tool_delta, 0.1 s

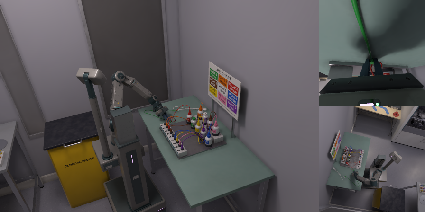R -28 1279 1819, 55 71 -45, 63 0 78, 12. Base. Camera 1295, -4 53 85, 100 9 0

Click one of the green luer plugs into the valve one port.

R494500493501502503488
